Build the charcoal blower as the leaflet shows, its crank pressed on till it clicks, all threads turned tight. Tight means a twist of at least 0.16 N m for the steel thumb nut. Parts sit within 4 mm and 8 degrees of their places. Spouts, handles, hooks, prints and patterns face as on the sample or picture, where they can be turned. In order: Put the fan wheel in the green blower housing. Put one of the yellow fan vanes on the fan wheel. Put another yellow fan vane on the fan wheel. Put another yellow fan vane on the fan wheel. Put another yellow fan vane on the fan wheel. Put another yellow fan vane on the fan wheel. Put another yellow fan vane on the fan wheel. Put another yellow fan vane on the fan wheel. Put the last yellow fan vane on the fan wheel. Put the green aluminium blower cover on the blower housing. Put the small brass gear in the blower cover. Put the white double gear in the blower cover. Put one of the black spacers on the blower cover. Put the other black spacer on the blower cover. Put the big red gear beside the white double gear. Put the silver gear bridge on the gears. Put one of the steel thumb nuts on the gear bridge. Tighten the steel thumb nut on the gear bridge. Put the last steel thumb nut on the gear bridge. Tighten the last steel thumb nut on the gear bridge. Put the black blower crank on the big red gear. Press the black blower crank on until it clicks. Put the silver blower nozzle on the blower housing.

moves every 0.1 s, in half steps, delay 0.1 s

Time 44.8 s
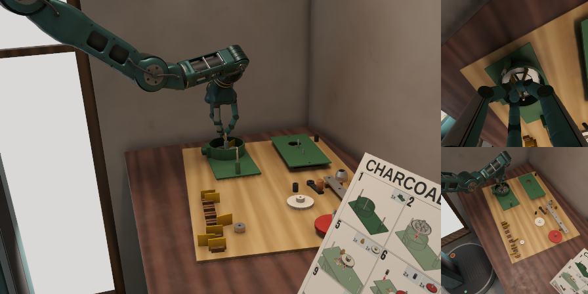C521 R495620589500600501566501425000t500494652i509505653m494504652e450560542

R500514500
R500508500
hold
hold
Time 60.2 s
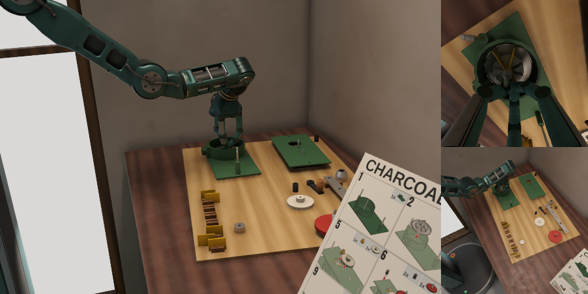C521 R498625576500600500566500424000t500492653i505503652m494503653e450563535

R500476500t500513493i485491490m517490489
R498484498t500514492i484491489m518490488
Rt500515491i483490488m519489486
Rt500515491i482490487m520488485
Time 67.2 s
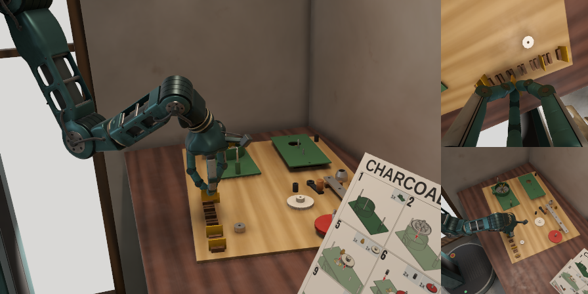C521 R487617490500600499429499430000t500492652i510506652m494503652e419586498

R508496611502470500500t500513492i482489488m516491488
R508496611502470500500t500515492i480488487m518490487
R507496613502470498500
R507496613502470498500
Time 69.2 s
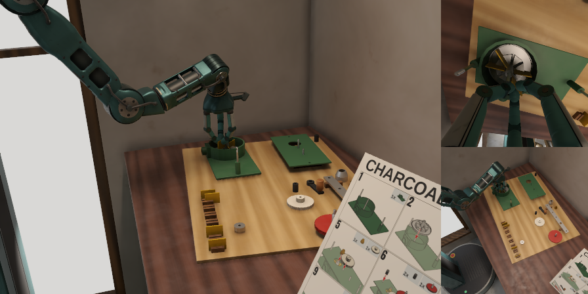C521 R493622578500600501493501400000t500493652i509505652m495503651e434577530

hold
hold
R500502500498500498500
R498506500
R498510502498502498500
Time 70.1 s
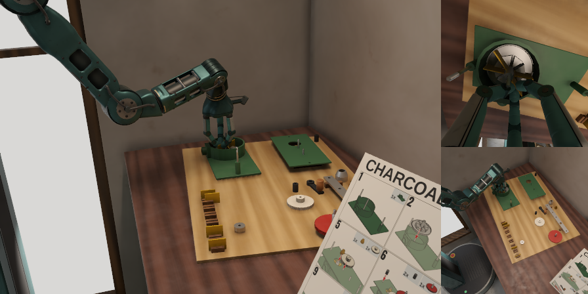C521 R493625578502600500492500400000t500493652i509505652m495503651e433578530

hold
hold
R500500498500494500500
R503500496500484500500
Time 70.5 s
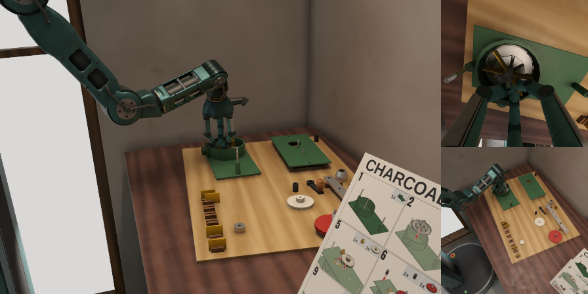C521 R493626578502600500492500400000t500493652i509505652m495503651e433578530

R507500495500470500500
R509500496500456500500
R509500494500450500500
R511500496500448500500
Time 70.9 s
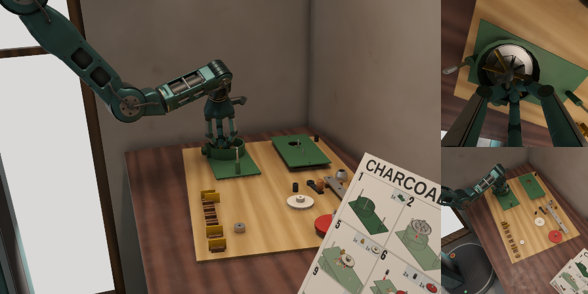C521 R494626577502600500517500401000t500493652i509505652m494503652e438574531

R513500496500446500500
R513500498500446500500
R511500498500454500500
R508502500500464500500
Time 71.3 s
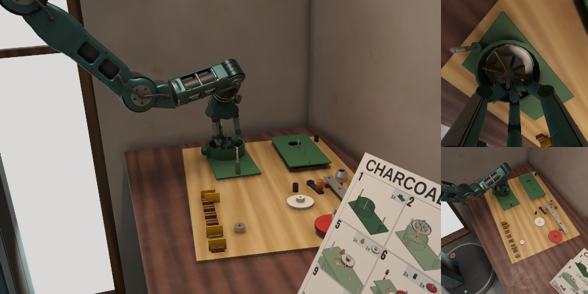C521 R497626576502600501553500415000t500493652i509505652m494503652e446568533

R504504499500478500500
R502506500500490500500
hold
hold
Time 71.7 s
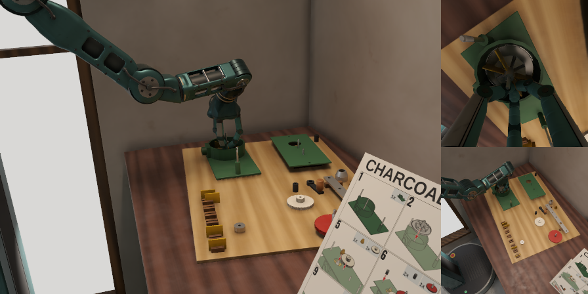C521 R498626576502600501564500423000t500493652i509505652m494503652e448565534

hold
R500500500t500507496i490494494m509495494
Rt500501500i499500500m501500500
Rt500499500i501500500m499500500
Rt500498500i501501500m499501500
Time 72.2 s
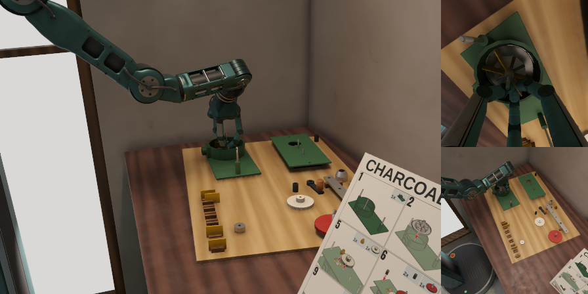C521 R498626576502600501564500423002t500492652i511506653m494504652e448565534

R500500500t500498499i501501499m498501499
R500498500t500498499i501501499m498501499
R500492500t500497500i502501500m497502500
R500486500t500498500i502501500
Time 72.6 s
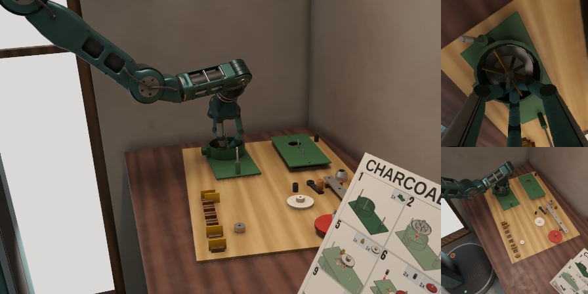C521 R498626576502600501564500423006t500490651i512507652m491505651e448565534

R500484500t500498500i501500500m497501500
R500484500t500498500i499500500m498501500
R500490500t500498501m498501501
hold
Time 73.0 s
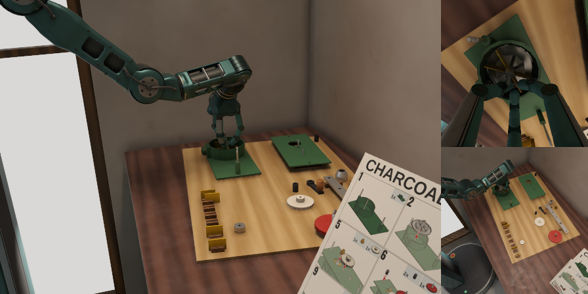C521 R498623576502600501564500423011t500487652i513508652m489507652e448566534

hold
hold
R502498498498504502500t500503500i498499500m503498500
R503498496497508504500t500505500i496498500m505497500
R503498496t500505500
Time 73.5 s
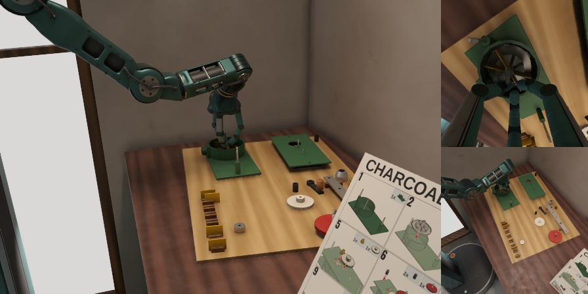C521 R498623576501600500562500421008t500488653i511507652m490506653e448565535

Rt500505500i496498500m505497500
R500502500t500505500i496498500m505497500
R500506500i496498500
R500512500t500504499i495497500
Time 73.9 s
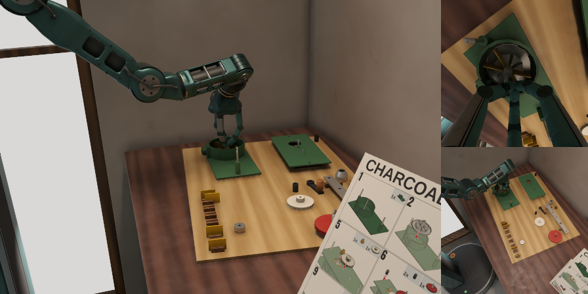C521 R498623576500600500561500421000t500492654i508505653m493504654e449565534

R500514500t500506497i495497497m507496496
R500514500i494497497m508495496
R500514500t500508496i493496495m511494494
R500512500t500509495i493496495m511493493
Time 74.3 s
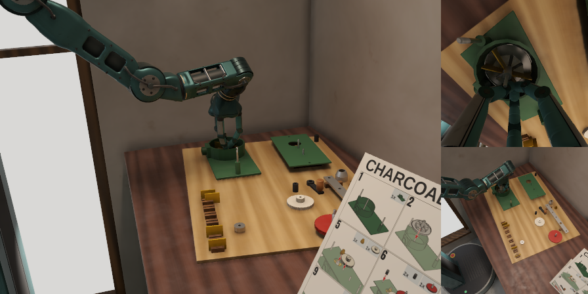C521 R498625576500600500561500421000t500493653i506503652m494504654e449564535

R498514500t500510495i492495495m512493492
Rt500510495i491495495m513492492
R500512500t500511494i490494494m515492491
R500504500t500512494i489494493m516491490
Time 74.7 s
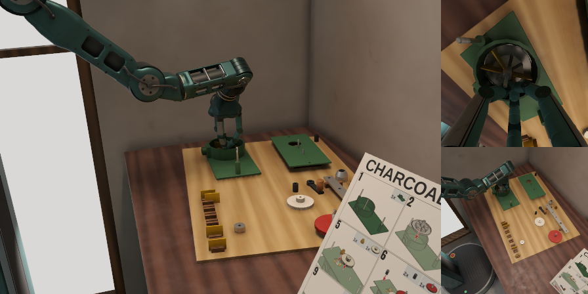C521 R498625576501600500561500421000t500493653i505503651m494504654e449564535

R498494500t500513493i488493492m517490489
R500484500t500514493i486492492
R500476500t500515492i485492491m518490488
Rt500516491i485491490m519489487
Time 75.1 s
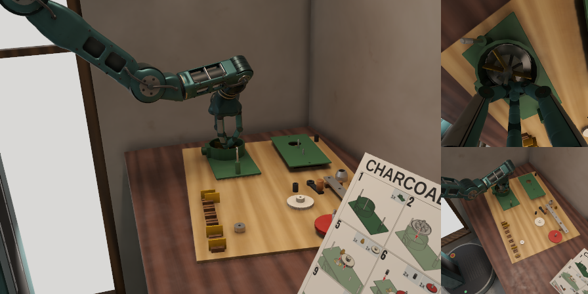C521 R498622576500600500561500421000t500493653i505503652m494503653e449565534

R498494498t500517491i483490489m520489486
Rt500517490i482490488m521488485
Rt500518490i481489487m522487484
Rt500518489
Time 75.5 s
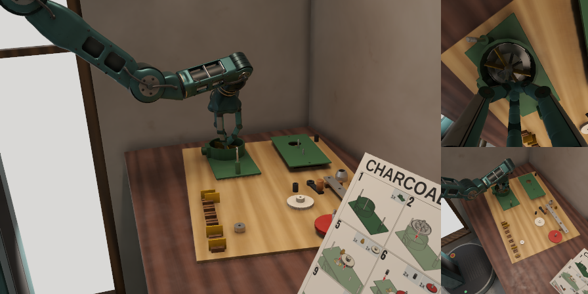C521 R498622576500600500561500421000t500493653i506503652m494503654e449565534

R500494500t500511492i487493491m515491488
R500486500t500499497i500500497m502499495
R500476500t500490499i509505500m492505498
R499468496500502500500t500489500i510506501m491505500
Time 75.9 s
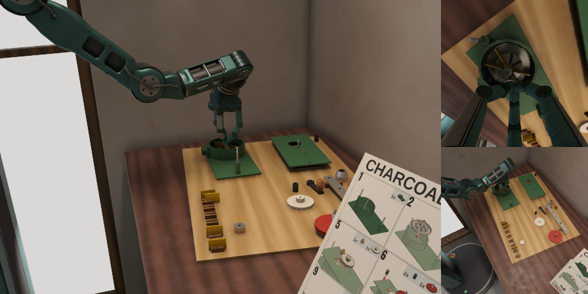C521 R498619576500600500561500421002t500490652i508504650m492504651e449565534

R499466484500506498500t500492501i508505502
R496468467503512496500
R495472448503520494500i501500500
R494480432503526494500
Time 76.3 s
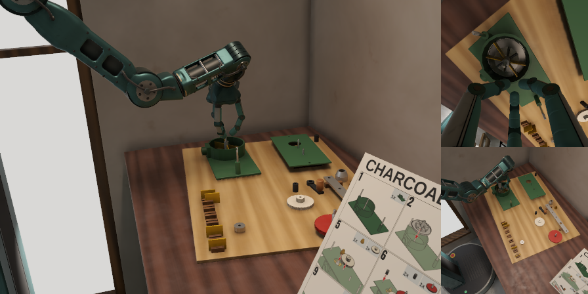C521 R498612569503600502554500416018t500482653i515509652m485509652e445569530

R492494413503534496500t500501500
R492506401502540498500i500500501
R492512393502544500500
R492514389500546500500
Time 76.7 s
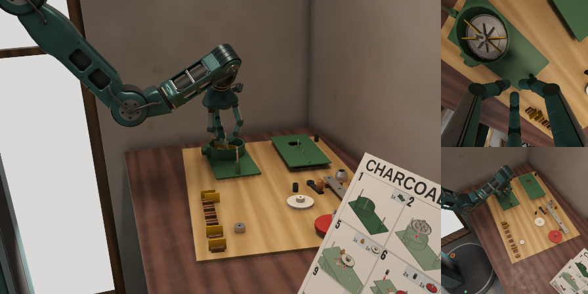C521 R496612552505600503533501406018t500483652i515509652m485509652e440576521

R491516386500548502500
R491516386499548504500
R492514389499550504500
R492514389500550502500
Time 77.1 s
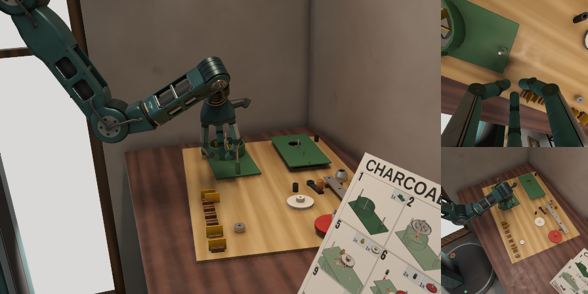C521 R494615529504600502499502400018t500483652i515509653m485509652e431582511

R492514389500550502500
R490514388499552504500
R490516388499552504500
R493516387498552502500
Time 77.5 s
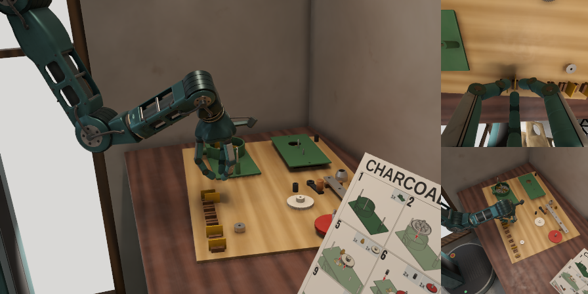C521 R492618502502600501458502409018t500483652i515509653m485509652e424584501

R492516389498552502500
R492516393500550502500
R493516405500544502500
R495516420500536502500
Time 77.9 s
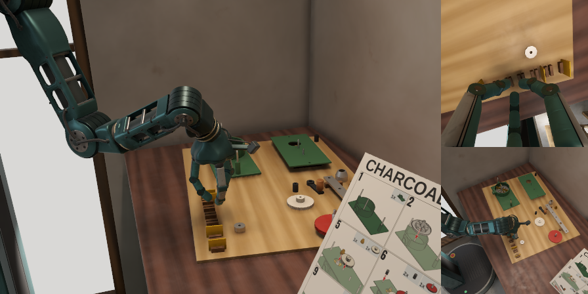C521 R491622482501600501431501428018t500483652i515509653m485509652e421585496

R495516440498528502500
R496516457498520502500
R499512475498512500500
R500508488
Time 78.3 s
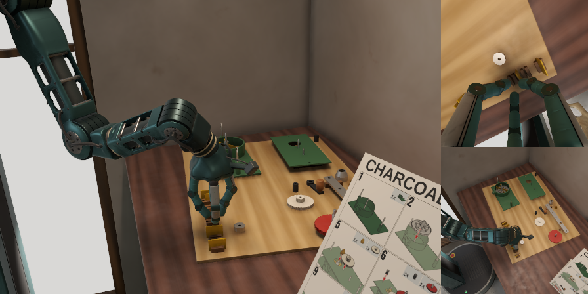C521 R490625470500600500419500442018t500483652i515509653m485509652e421584493

R501504496500502500500
R500502500
hold
hold
R500508500
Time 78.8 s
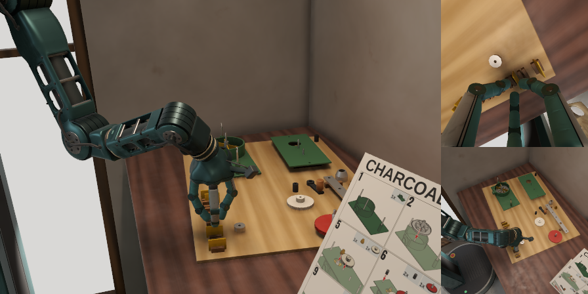C521 R490626469500600500418500443018t500483652i515509653m485509652e421584492

R500516498500498500500
R498520498
R500518500
R500512500
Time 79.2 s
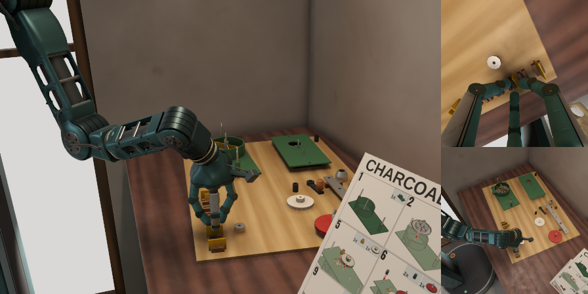C521 R490628469500600500418500443018t500483652i515509653m485509652e420584492

hold
R500500500
hold
Rt500503500i497498500m502499500
R500500498t500505500i495497500m504497500
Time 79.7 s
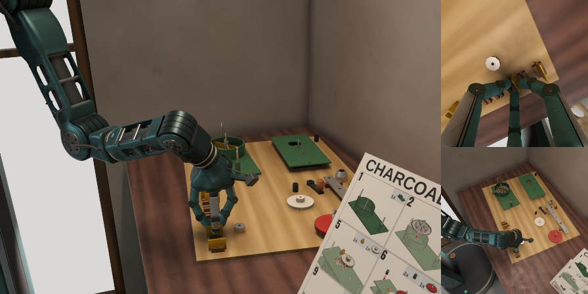C521 R490630469500600500418500443017t500484652i515508653m485509653e420584492

R498502498t500505500i495497500
Rt500505500i495497500m505497500
Rt500505500i495497499m505497500
Rt500505500i499499499m505497500
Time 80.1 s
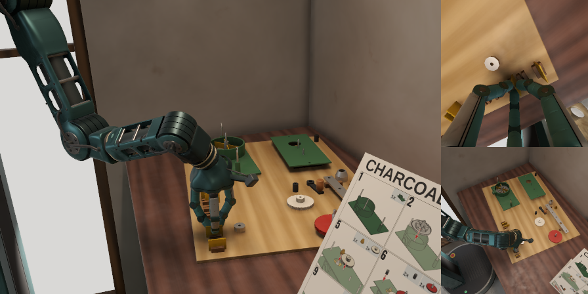C521 R490630469500600500418500443006t500490653i510506654m490506653e420584492

Rt500499500m506497500
Rt500503498i493496497m505497497
Rt500509495i485491492m511494493
R500494500t500516491i479488486m517490486
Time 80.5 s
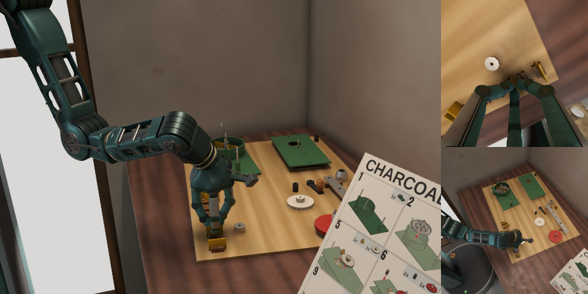C521 R490630469500600500418500443002t500491652i510506653m493504653e420584492

R500486500t500516490i477487484m519489485
R500476508t500515491i478487485
R501472518500496500500
R501470537500492500500
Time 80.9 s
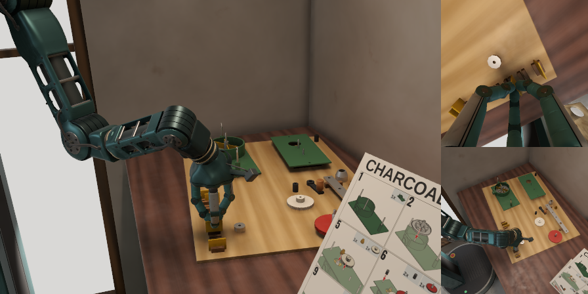C521 R490627470500600500418500442000t500493651i509505653m494503651e420584492

R502468555500488500500
R502472578500482500500
R502478596500478500500
R504486609500474500500
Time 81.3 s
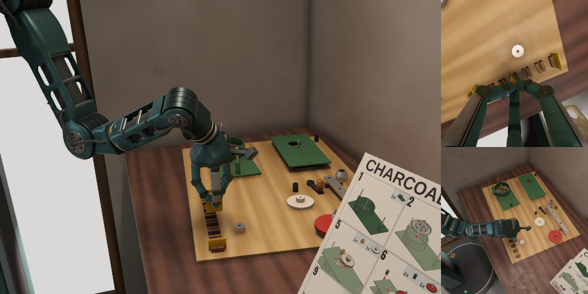C521 R490621483500600500425500434000t500493651i509505653m494503651e420585496

R505490617500472500500
R504492619502470500500
R504492621502470500500
R504492619502472500500
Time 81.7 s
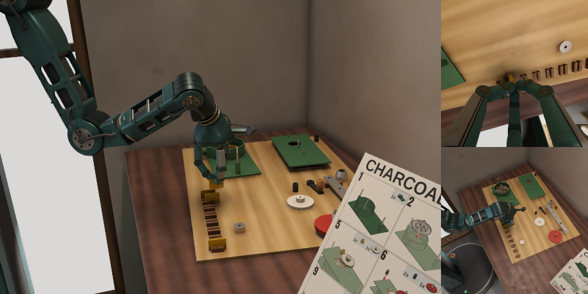C521 R491619507500600499440500420000t500493651i509505653m494503651e420586503

R504490619502472500500
R504490621502472498500
R504492621500472498500
R504492619500474500500
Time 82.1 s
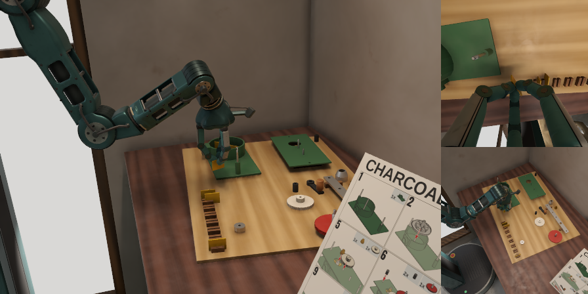C521 R492617535501600499460500408000t500493651i509505653m494503651e424585513

R504492619502476500500
R502492618502476500500
R503494615502478500500
R503498604502480498500
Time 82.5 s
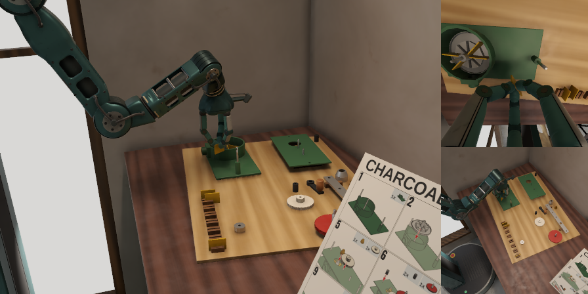C521 R493615560500600499477499403000t500493651i509505653m494503651e430581523

R504506590502484498500
R501516569500488500500
R501522551500492500500
R501526529
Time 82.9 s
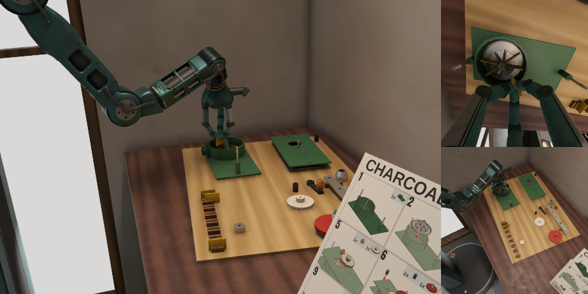C521 R493618576500600499486499401000t500493651i509505653m494503651e433577530

R501524514502498498500
R501520504
R500514500
R500508498
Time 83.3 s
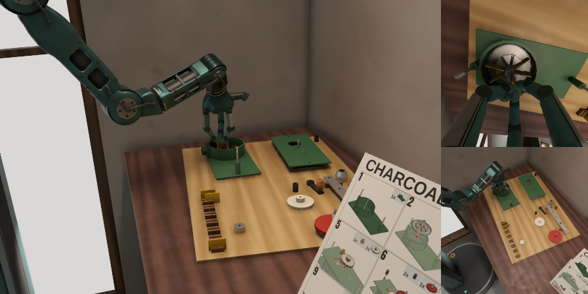C521 R493622578501600500487500401000t500493651i509505653m494503651e433577531

hold
R500500500
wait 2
R500502500498500498500
R498504500
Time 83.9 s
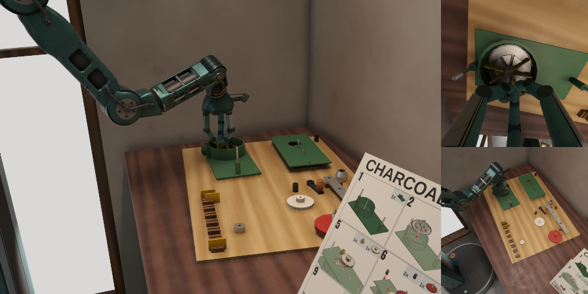C521 R493623578501600500487500401000t500493651i509505653m494503651e433578530

R496510501497500495500
R497514504497500495500
R498514502496500497500
R498510500
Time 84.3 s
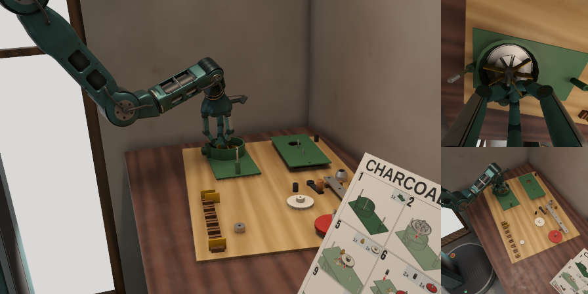C521 R493625578504600498487498401000t500493651i509505653m494503651e431578530

hold
R500502500
Rm518490487
hold
hold
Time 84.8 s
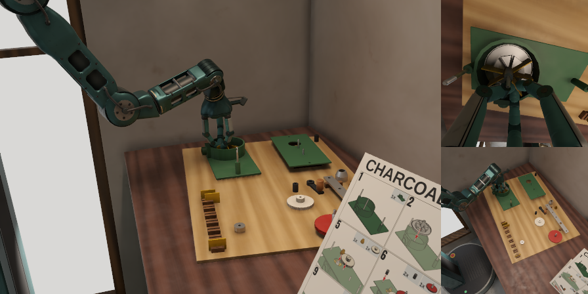C521 R493626578504600497487498401000t500493651i509505653m494503651e431579531

R500500500500494500500
R502500498500486500500
R505500495500474500500
R507500493500464500500
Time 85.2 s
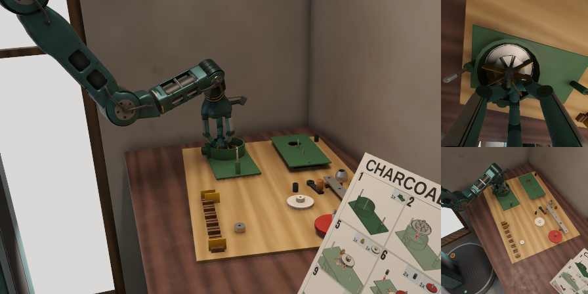C521 R493626578504600497493498400000t500493651i509505653m494503651e432578531

R509500494500456500500
R511500494500452500500
R511500496500450500500
R511500498500452500500
